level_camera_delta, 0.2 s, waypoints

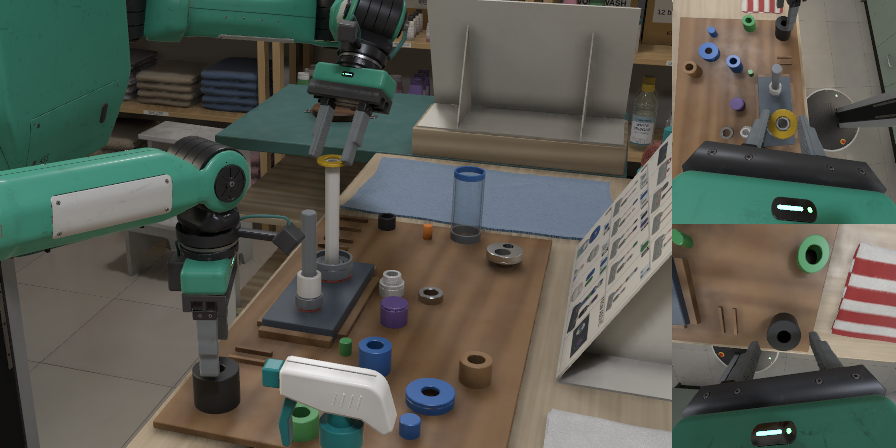R -135 534 908, 0 100 0, -1 0 -100, 70. L -2 398 1204, -28 82 -50, -87 0 49, 40. Base. Camera 619, 0 39 92, 100 -1 0

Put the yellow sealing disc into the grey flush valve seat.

R500500500 L500502500500500500490 B500500500
